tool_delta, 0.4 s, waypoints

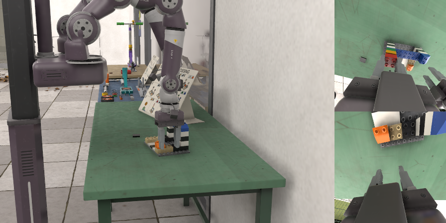R 6 416 1330, -1 100 0, 94 1 35, 48. L 16 329 1568, 0 100 0, 34 0 -94, 31. Base. Camera 480, 0 22 98, 100 0 0

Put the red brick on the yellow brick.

R500500500500500500500 L500499507500500500490 B500500500
